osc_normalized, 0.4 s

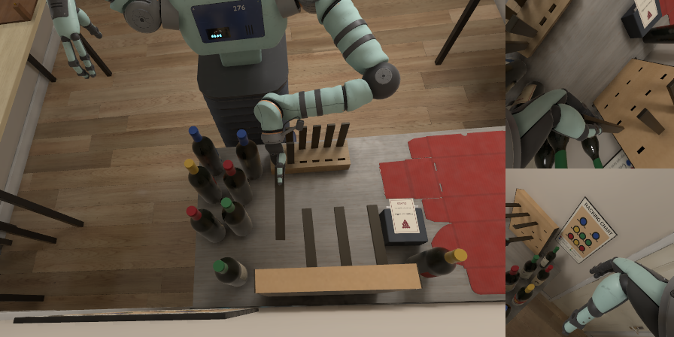R 329 -237 687, 0 0 -100, 100 0 0, 81, tips 13 -10 103, 18 89 104, 3 90 105. L 485 111 302, 100 -1 -3, 3 -2 100, 5, tips 12 -28 105, 17 -44 106, 3 -47 105. Base. Camera 797 129 1140, -39 -10 -91, 2 99 -12

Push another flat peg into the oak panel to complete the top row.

[0.000, -0.002, 0.000, 0.000, 0.000, 0.000, -1.00, 0.000, 0.000, 0.000, 0.000, 0.000, 0.000, 0.000, 0.000, 0.000, 0.235, -0.095, 0.020, -0.001, -0.365, -0.006, 1.00, 0.000, 0.000, 0.000, 0.000, 0.000, 0.000, 0.000, 0.000, 0.000, 0.000, 0.000, 0.000]
